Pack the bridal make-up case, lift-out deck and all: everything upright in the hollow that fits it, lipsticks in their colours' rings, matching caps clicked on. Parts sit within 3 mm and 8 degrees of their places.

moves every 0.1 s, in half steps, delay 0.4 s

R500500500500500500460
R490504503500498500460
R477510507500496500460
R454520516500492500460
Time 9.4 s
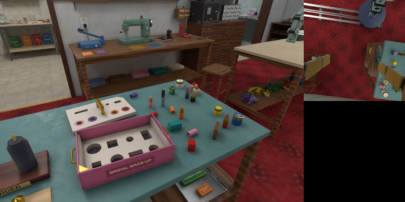C530 R668542454500600500412500453176e677367379

R434528524500488500460
R414536529500484500460
R404540531500484500460
R402540532501482502460
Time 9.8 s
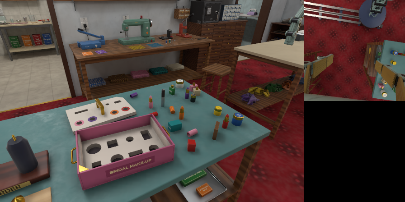C530 R661545456500600500414500449137e674369381

R402540532504482503460
R402540532504482503500
R402542532502482504500
R403542534502482504500
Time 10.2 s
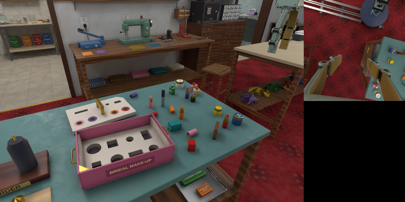C530 R643552462501600499420500440087e661377390

R402542532502482504500
R400540533504482505500
R400542533504484505500
R402540532502484504500
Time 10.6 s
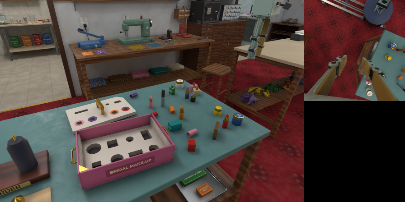C530 R620562470502600498430500428061e648388398

R402542532502482504500
R403544534504482505500
R402540532504482505500
R401540535504482505500
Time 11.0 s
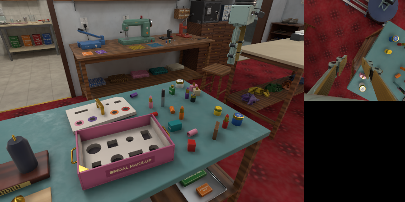C530 R598571478502600498440500420061e634400405

R401544535502482504500
R403542534502482504500
R403544534504484505500
R404546531504484505500
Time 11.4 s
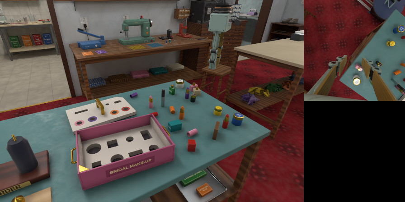C530 R577580485502600499451500413061e621414410

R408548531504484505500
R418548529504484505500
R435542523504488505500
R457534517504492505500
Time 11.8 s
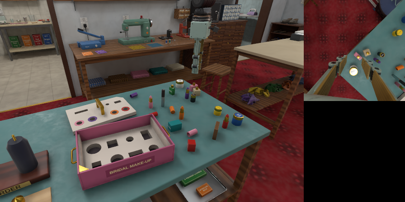C530 R559588491502600498461499408061e608431414

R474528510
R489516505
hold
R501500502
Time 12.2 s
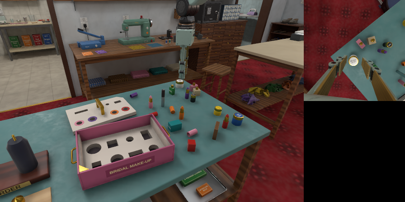C530 R544598496502600499470499405061e599447416

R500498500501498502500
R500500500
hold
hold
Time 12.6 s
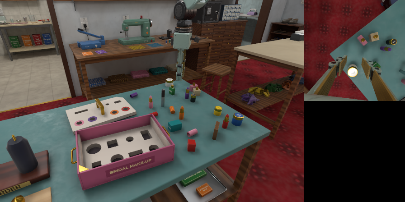C530 R543599496500600500470500404061e599448417

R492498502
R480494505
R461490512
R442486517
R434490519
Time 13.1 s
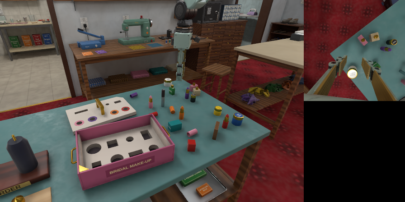C530 R542599496500600500471500404061e599448417

R440500518
R458512514
R478518506
R493516504
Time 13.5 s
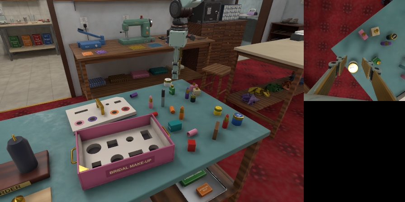C530 R533597499500600500471500404061e594457416

hold
R500502500
hold
hold
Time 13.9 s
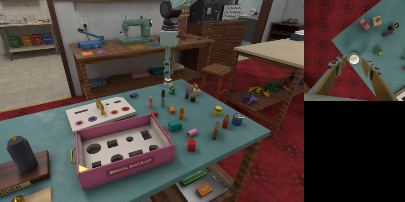C530 R526599501501600499471500404061e591466417

R500504500
R500512500
R500522500
R500528500
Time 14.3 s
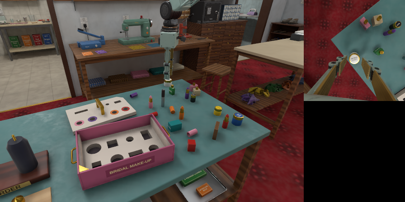C530 R526600501500600500471500404061e591465417

R500526500
R500520500
R500510500
hold
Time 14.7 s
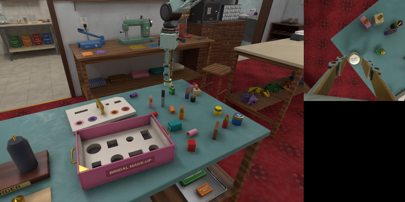C530 R526603501500600500471500404061e590468417

hold
hold
R500500500500502500479
hold
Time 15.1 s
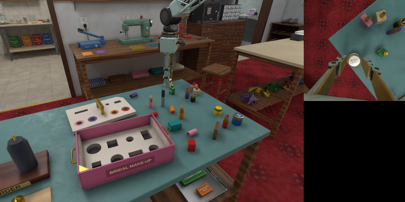C530 R526606501500600500471500404061e590470418

hold
hold
hold
hold
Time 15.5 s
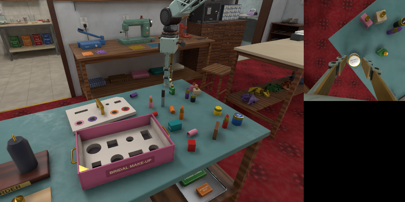C530 R526606501500600500470500405050e590469418

R500496500500500500492
R500484500
R497466495500498500500
R488446475500496500500
R474436452500492500500
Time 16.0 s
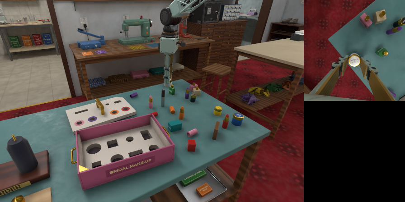C530 R526606501500600500470500405047e590469418

R460442428499490498500
R454458411498488496500
R452474406498486496500
R451478404497486499500
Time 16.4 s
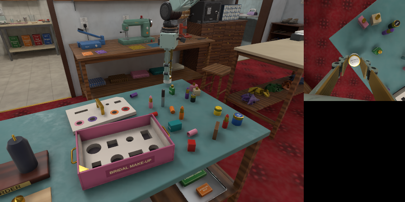C530 R522595494499600501474501403046e590458414

R449484405497488499500
R448490403497488499500
R448490403497486499500
R448490403497486499500
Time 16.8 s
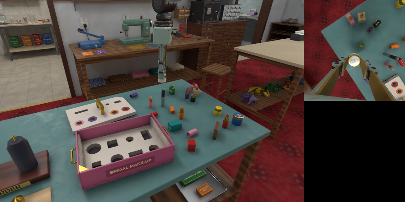C530 R512589477500600502483501401046e583445402

R448488403496486500500
R448490403497486499500
R449490405497486499500
R450488402497488499500
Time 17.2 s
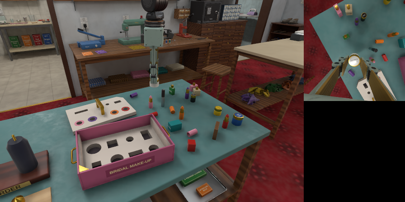C530 R501587456500600502493502400046e575438389

R449490405498488501500
R449492405498486501500
R448492403497486499500
R448488403497486499500
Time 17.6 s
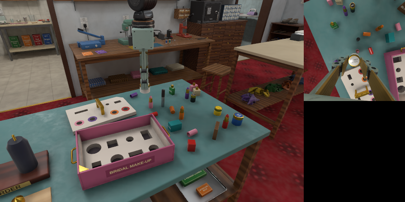C530 R489585432500600501504501400046e568433377

R448488403498486501500
R449490405498488501500
R449490405498488501500
R448490403496486502500
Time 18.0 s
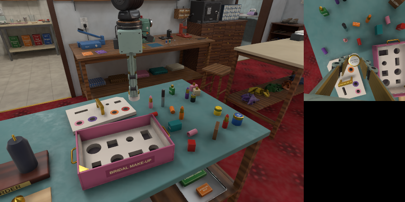C530 R477583411501600501514501401046e561430364

R450492402496486502500
R450498402498486501500
R448508403498486501500
R450518407498488501500
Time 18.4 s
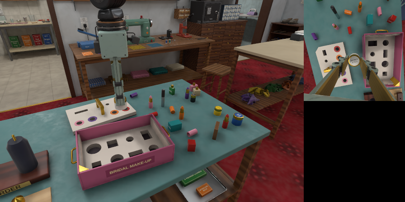C530 R467581393500600501523501403046e556429352

R455538417498488501500
R464554431498490501500
R476564456499494503500
R489560478
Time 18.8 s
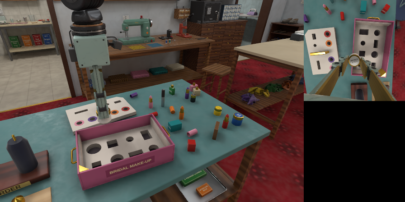C530 R455583370501600501533500406046e549433339

R497546495
R501530502
R502512504
R501502502
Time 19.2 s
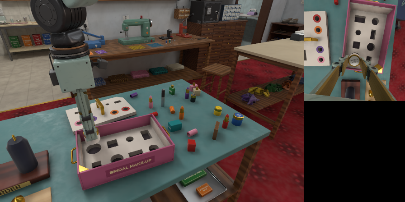C530 R450595361501600501537500407046e542442334

hold
hold
hold
R500504500
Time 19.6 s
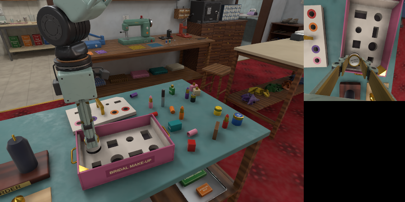C530 R451599361500600500537500407046e542444334

R502506499
R502510499
R500510500
R498510501
R500510500
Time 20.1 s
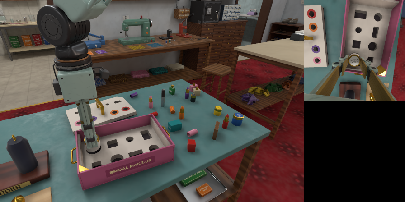C530 R451599361500600500537500407046e542445334

R500510500
R500512500
R500512500
R500512500
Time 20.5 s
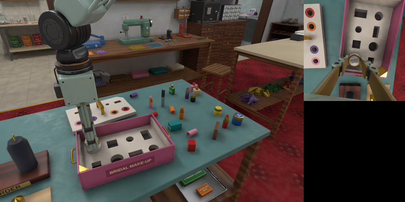C530 R451602361500600500537500407046e541446335

R500508500
hold
hold
hold
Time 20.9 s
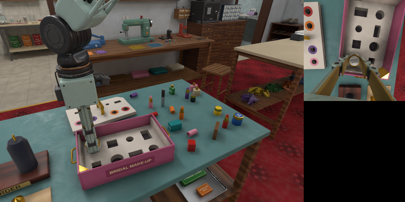C530 R451604361500600500537500407046e540448335

R502500499500500500510
R500500500500500500506
R500500500
hold
hold
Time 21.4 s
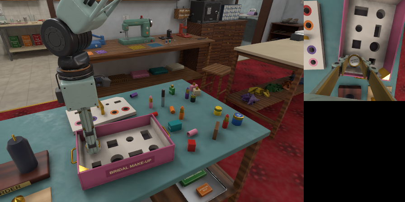C530 R451605361500600500537500407046e540448335

hold
R500486500
R500468500
R501446502
R506436504
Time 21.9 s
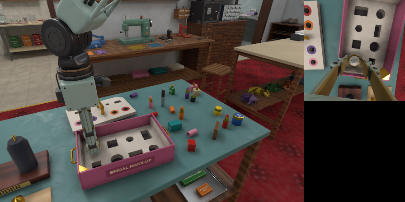C530 R451605361500600500537500407053e540448335

R526438512
R552452524
R576474536
R589488541
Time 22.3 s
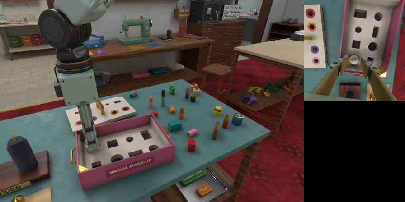C530 R451595362499600500537501407053e543441334

R597500544499502498500
R598502546
R598504546
R598504546
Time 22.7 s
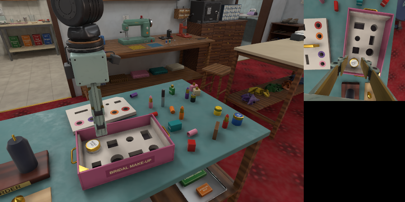C530 R466588368499600501537501407053e552427339

R598506546
R596506546
R597506544
R597508544
